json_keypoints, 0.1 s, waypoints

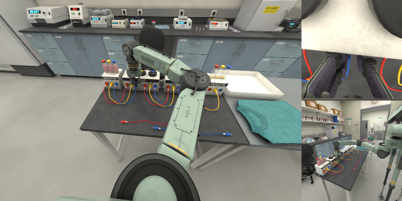R 777 155 63, 1 0 -100, 12 -99 0, 13. Base. Head 5 47. Camera 236 7 509, 68 6 -73, 9 -100 0
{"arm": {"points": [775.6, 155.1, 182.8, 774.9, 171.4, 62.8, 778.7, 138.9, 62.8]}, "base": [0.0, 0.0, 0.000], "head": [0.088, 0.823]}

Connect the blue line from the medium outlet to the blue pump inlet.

{"arm": {"points": [774.3, 155.2, 183.0, 772.5, 176.9, 63.0, 777.7, 133.3, 63.1]}, "base": [-0.2, -0.2, 0.000]}
